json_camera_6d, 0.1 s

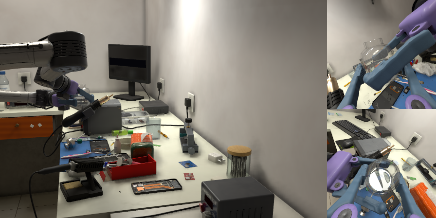R -319 -46 1350, 37 33 87, 90 11 -43, 65. L -316 -34 1347, 88 6 -47, -47 19 -86, 85. Camera 449, 1 -98 -22
{"right": {"position": [-0.319, -0.046, 1.350], "rotation": [0.232, -0.939, 0.254, 0.898, 0.107, -0.427], "gripper": 0.065}, "left": {"position": [-0.316, -0.034, 1.347], "rotation": [-0.040, -0.980, -0.196, -0.470, 0.191, -0.862], "gripper": 0.085}}

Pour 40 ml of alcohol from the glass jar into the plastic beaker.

{"right": {"position": [-0.319, -0.047, 1.350], "rotation": [0.232, -0.939, 0.253, 0.898, 0.107, -0.427], "gripper": 0.055}, "left": {"position": [-0.317, -0.034, 1.347], "rotation": [-0.039, -0.980, -0.196, -0.469, 0.192, -0.862], "gripper": 0.088}}
